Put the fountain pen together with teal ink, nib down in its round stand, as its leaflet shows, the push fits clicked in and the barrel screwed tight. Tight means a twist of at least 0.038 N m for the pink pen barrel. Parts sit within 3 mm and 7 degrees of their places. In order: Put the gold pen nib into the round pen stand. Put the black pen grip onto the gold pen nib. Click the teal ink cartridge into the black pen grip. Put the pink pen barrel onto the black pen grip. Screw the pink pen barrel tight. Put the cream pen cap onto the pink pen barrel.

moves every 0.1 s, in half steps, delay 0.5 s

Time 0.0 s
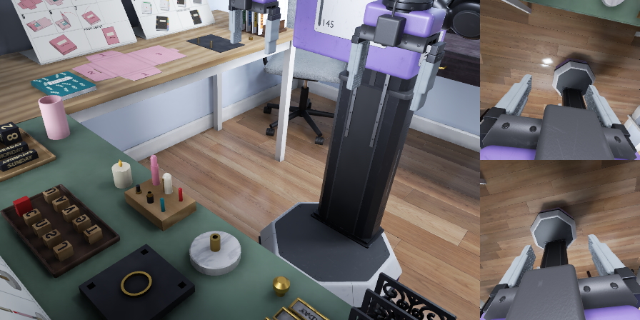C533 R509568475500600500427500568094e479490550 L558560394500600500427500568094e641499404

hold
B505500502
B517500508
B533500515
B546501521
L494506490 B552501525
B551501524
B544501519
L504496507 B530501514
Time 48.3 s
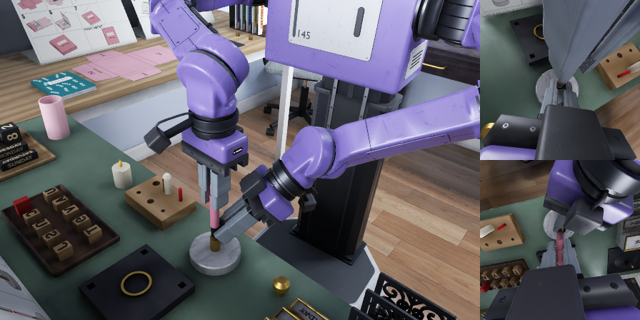C533 R494600375500600499557499418014e468539455 L495617375427567483478500597012e606539368

R500502500503614501500
R498502501502584499500e507486496
R498502501500562500500
R498502501500552500500
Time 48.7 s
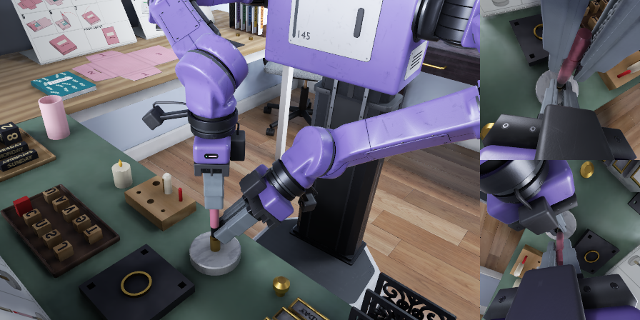C533 R493600375501600499482499402014e469534455 L495617375427567483478500597012e606539368

R498502501500548500500
R500502500501552502500
R500502500501576502500e508488498
R500502500502604499500
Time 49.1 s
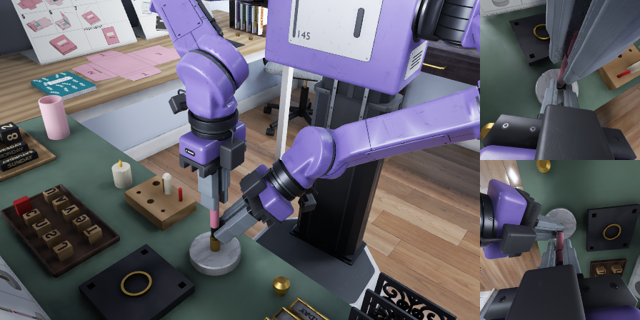C533 R493600375500600500433500426014e470530455 L495617375427567483478500597012e606539368

R499502503500626500500
R499502503500636500500e513470499
R501502502500640500500
R500502500502642499500
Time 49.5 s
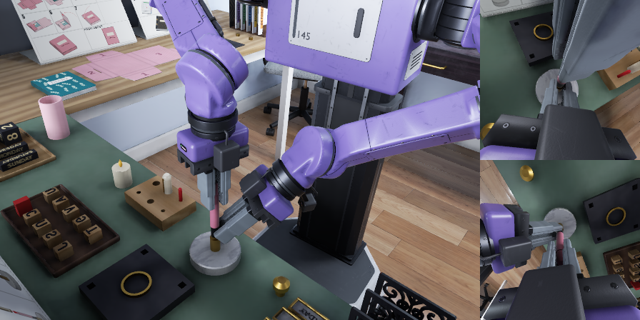C533 R493600375500600499413500450014e471528454 L495617375427567483478500597012e606539368

R500502500502642499500e524474493
R500502500502642499500
R501502502500642500500
R501502502500642500500e525474495
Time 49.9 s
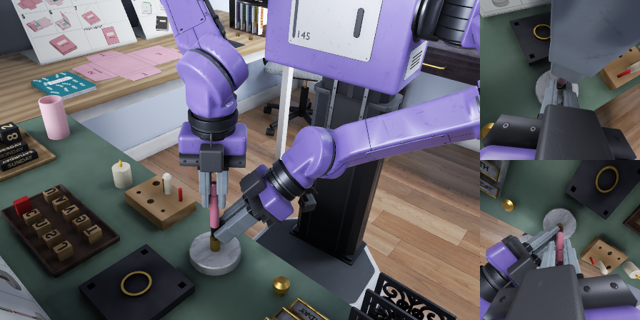C533 R493600375500600499401500510014e473525454 L495617375427567483478500597012e606539368

R501502502500642500500
R500502500502642499500
R500502500502642499500e530478496
R500502500500640500500
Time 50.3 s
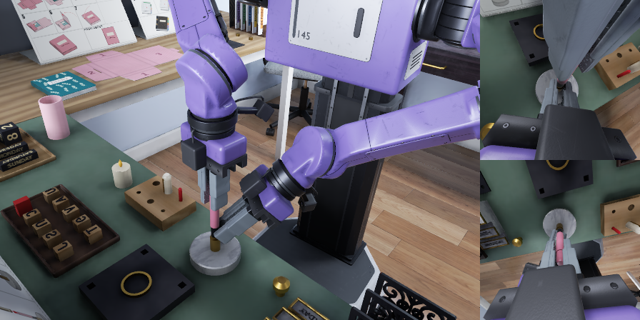C533 R493600375500600500445500584014e477519453 L495617375427567483478500597012e606539368

R500502500501624502500
R500502500501604502500
R500502500501568502500
hold
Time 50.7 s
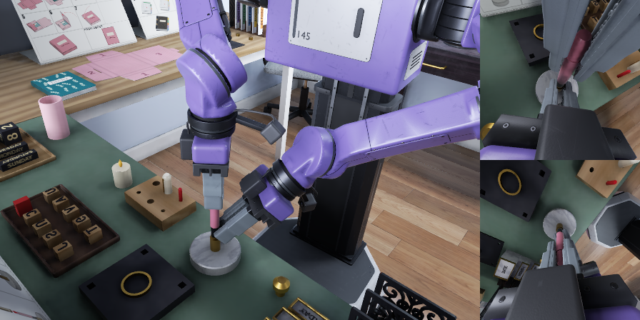C533 R493600375501600500521500598014e482515453 L495617375427567483478500597012e606539368

R500502500500514500500
hold
hold
hold
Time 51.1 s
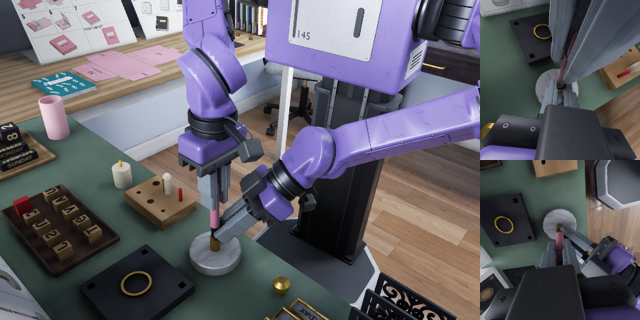C533 R493600375500600500574500567014e487512452 L495617375427567484478500597012e606539368

R500502500500498500511
hold
hold
hold
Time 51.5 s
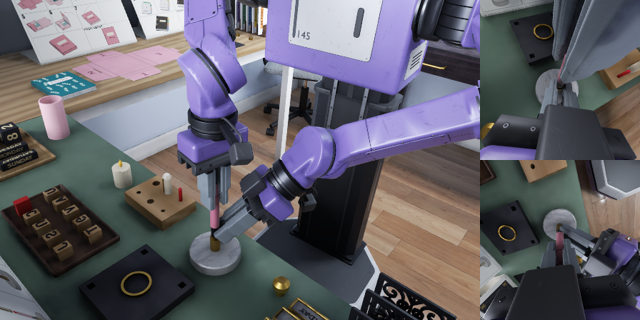C533 R493600375500600500578500562014e487512452 L495617375427567483478500597012e606539368

R500498500500484500500
R500498500500456500500e485508502
R500498500500422500500
R500498500500392500500
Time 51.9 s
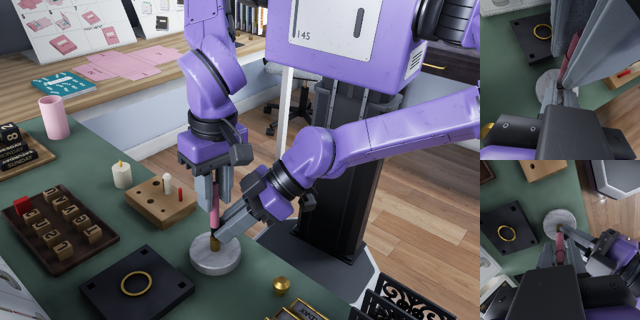C533 R493600375500600500578500563025e487512452 L495617375427567483478500597012e606539368

R500498500500372500500e468522505
R500500500500364500500
R500500500498360501500e464528505
R500500500498358501500
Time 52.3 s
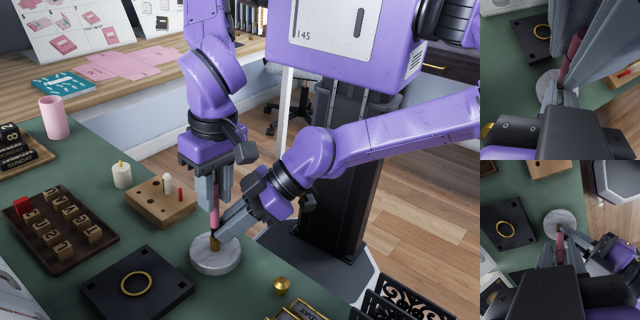C533 R493600375500600500565500576025e486513452 L495617375427567483478500597012e606539368

R498500501498358501500
R500500500500358500500e474530503
R500500500500358500500
R500500500500358500500e476534502
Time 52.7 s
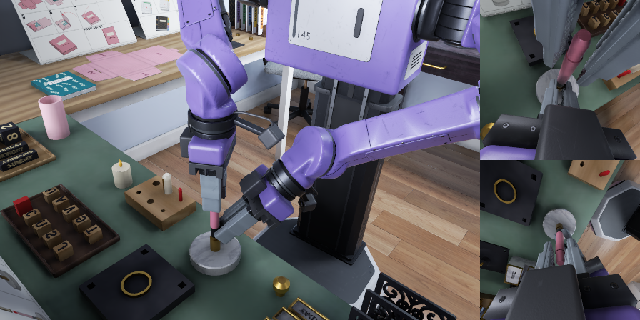C533 R493600375500600500507500600025e482515453 L495617375427567483478500597012e606539368

R500500500500358500500
R500500500500358500500e480534505
R500500500500358500500
R500500500498358501500e482534501
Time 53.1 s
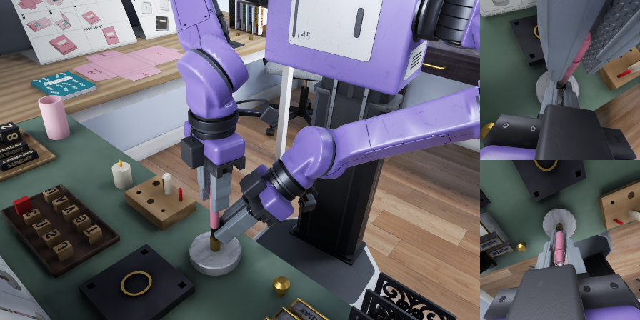C533 R494600375500600500434500575025e477519453 L495617375427567483478500597012e606539368

R500500500498358501500
R500500500498358501500
R500500500500358500500e491532501
R500500500501358502500
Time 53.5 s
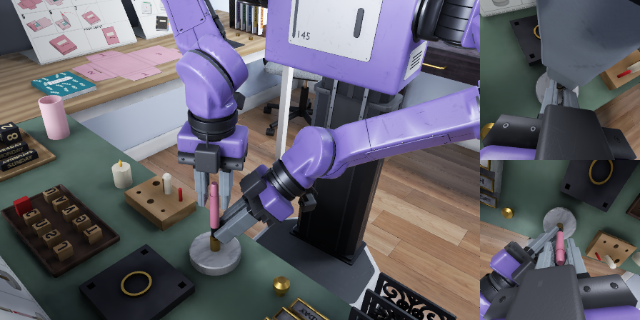C533 R494600375501600500400501506025e473524454 L495617375427567483478500597012e606539368

R498500501500358500500e489538504
R498500501498358501500
R498500501498358501500
R500500500498358501500e494532501
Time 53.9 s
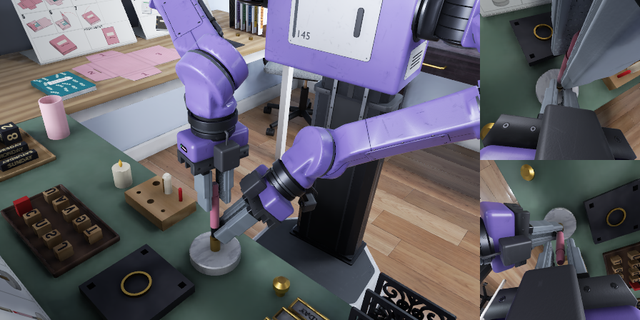C533 R494600375500600500426500433025e471529455 L495617375427567483478500597012e606539368

R500500500500358500500
R500502500500358500500
R500500500500358500500e499532503
R500500500498358501500
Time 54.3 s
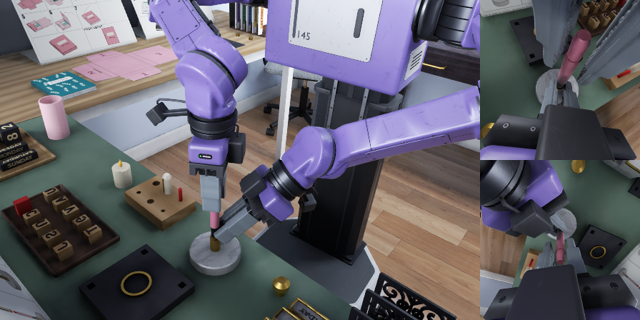C533 R493600375500600500505500400025e469536455 L495617375427567483478500597012e606539368

R500500500498358501500
R500500500498358501500e499528503
R500500500500358500500
R500500500500358500500e502530503
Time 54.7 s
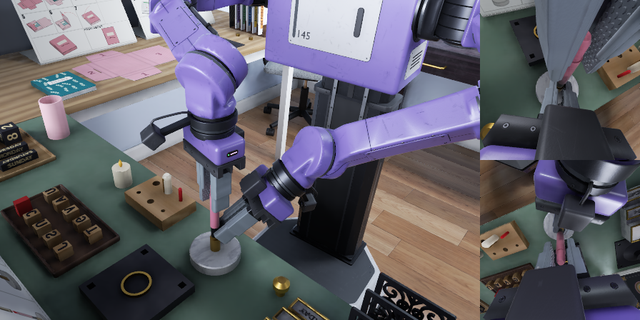C533 R493600375500600500568500427025e469539455 L495617375427567483478500597012e606539368

R500500500500368500500
R500500500498384501500
R500500500500414500500
R500500500500448500500
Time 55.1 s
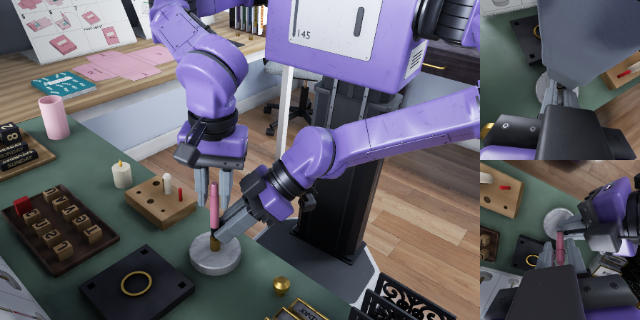C533 R493600375500600500600500507025e469545455 L495617375427567483478500597012e606539368

hold
hold
R500500500500498500475
hold
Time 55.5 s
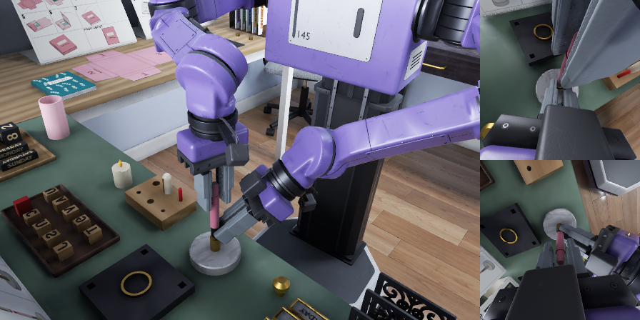C533 R493600375500600500578500563025e469547455 L495617375427567483478500597012e606539368

hold
hold
hold
hold
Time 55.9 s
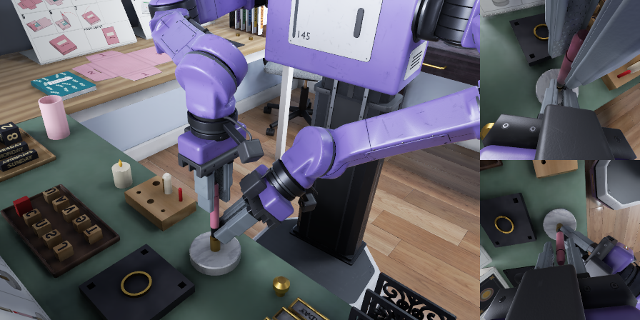C533 R493600375500600500567500575025e469548455 L495617375427567483478500597012e606539368

R500500500500530500507e500500500
R500502500500560500500
R500502500500596500500e499490498
R500502500500618500500
R500502500500632500500e497480499
R500502500500636500500
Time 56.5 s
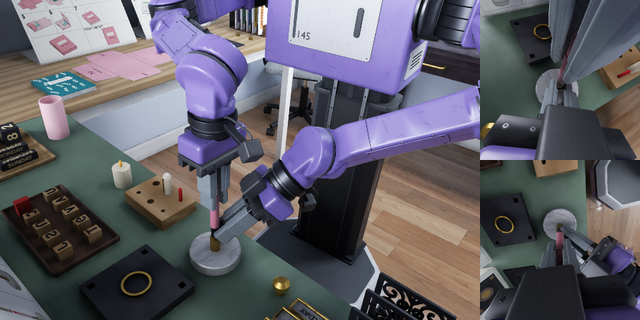C533 R493600375500600500569500573014e469548455 L495617375427567483478500597012e606539368

R500502500500638500500e499478498
R500502500500640500500
R498502501500640500500e499474498
R498502501500640500500
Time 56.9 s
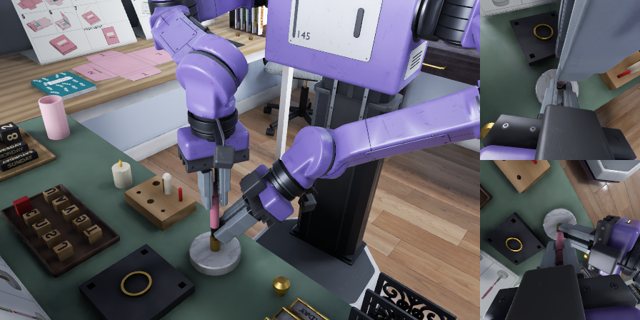C533 R493600375500600500595500531015e469546455 L495617375427567483478500597012e606539368

R498502501500640500500e500478500
R498502501502640499500
R500502500502640499500
R500502500502640499500e507476496
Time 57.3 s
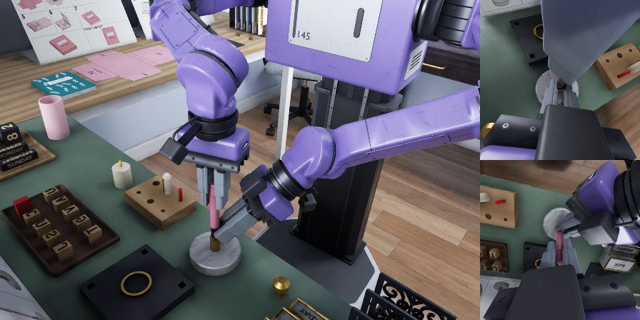C533 R494600375500600500590500456015e469542455 L495617375427567483478500597012e606539368

R500502500500640500500
R498502501500640500500
R498502501500638500500e509472495
R498502501502638499500
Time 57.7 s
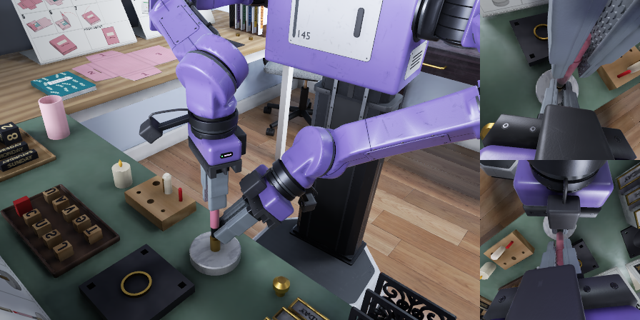C533 R494600375500600499534499406015e468538455 L495617375427567483478500597012e606539368

R500502500502638499500
R500502500502640499500e514472496
R500502500503640501500
R500502500503640501500e517474497
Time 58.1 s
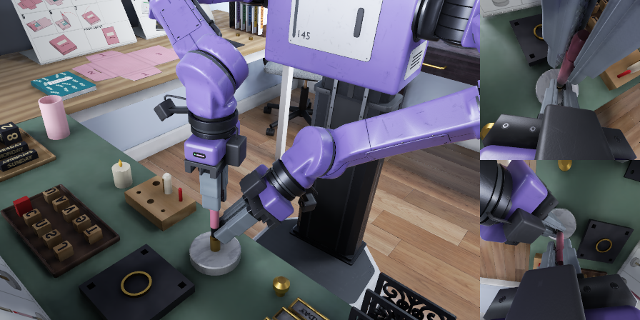C533 R494600375500600499458499409015e469533455 L495617375427567483478500597012e606539368

R500502500500640500500
R498502501500640500500
R501502502500640500500e517472497
R501502502500640500500
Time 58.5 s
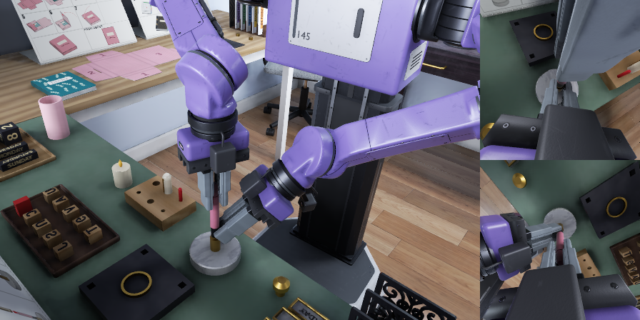C533 R493600375501600499406500465015e471528454 L495617375427567483478500597012e606539368

R500502500500638500500
R500502500500638500500e525474495
R500502500502638499500
R500502500502638499500
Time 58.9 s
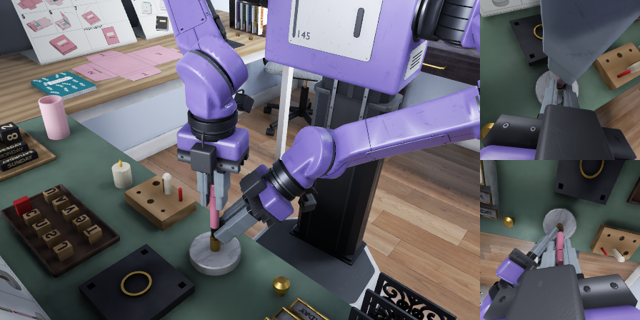C533 R493600375500600500413501550015e475522454 L495617375427567483478500597012e606539368

R500502500500630500500e528478496
R500502500501620502500
R500502500500604500500
R500502500500590500500
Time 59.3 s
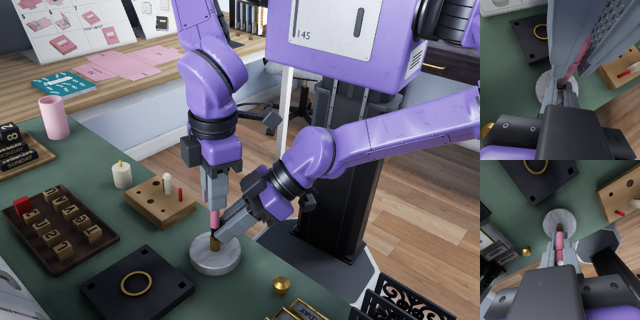C533 R493600375500600500472501596015e479518453 L495617375427567483478500597012e606539368

R500502500500576500500
R500500500500562500500
R500500500500542500500
Re500500500
